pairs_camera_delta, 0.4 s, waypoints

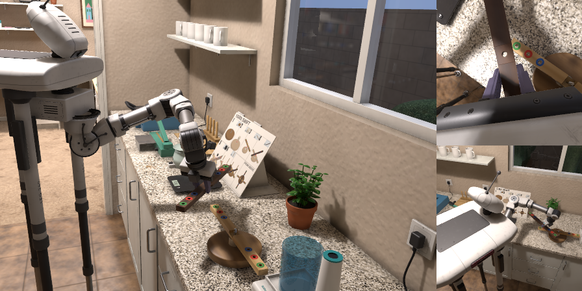R -53 146 1338, 13 73 67, 92 16 -35, 29. Base. Camera 1626, 4 -94 -33

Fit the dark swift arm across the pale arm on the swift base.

position x=+0 y=-1 z=+0 grip=-29 | base forward=+0 left=-24 turn_left=-3.1
